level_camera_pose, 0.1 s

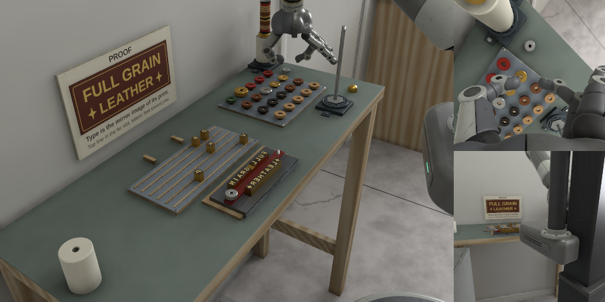R 171 564 1278, 3 98 20, 100 -3 3, 31, tips 0 -28 158, 30 123 159, 0 26 160, -30 125 157. Base. Camera 631, -2 57 82, 100 3 0
R543641570503598520600497503031t500500500i500500500m500500500r500500500 B500500500

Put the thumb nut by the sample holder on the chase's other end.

R546644578504598521600496498032t500500499i500502498
